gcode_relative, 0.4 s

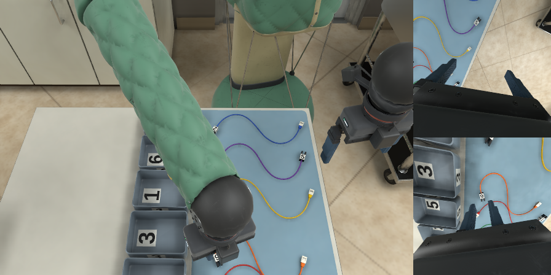R 892 -437 72, 0 0 -100, -18 98 0, 28. L 783 -145 162, 0 0 -100, 0 100 0, 110. Camera 1078 -489 726, -56 10 -82, 19 98 -1

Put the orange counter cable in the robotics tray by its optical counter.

T1 G91 G1 X0.4 Y0.7 Z-2.2 A0.1 B0.1 C0.6 S27.7
